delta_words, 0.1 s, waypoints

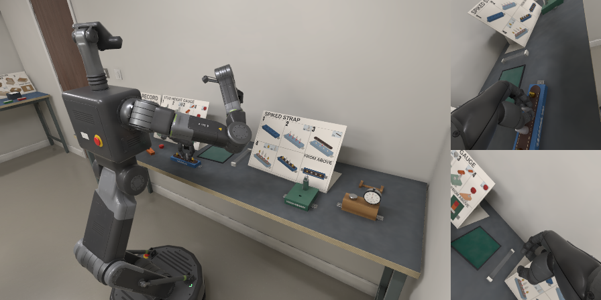R 5 398 1201, -1 100 0, 36 0 93, 24, tips 15 27 124, 24 66 125, 7 66 125, -10 40 66, -21 39 59. L -258 658 1237, -1 100 1, -100 -1 -6, 5, tips 19 -37 124, 24 -57 125, 6 -58 124, -9 -41 57, -21 -40 52. Base. Camera 699, -3 45 89, 100 7 0

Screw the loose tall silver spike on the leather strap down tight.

R right 0 cw 1t500500500m500500500r500500500l500500500 L left 1 down 1 tipnear 1 cw 22 close 5t495492498i499504499m500503499r500500500l500500500 B500501500
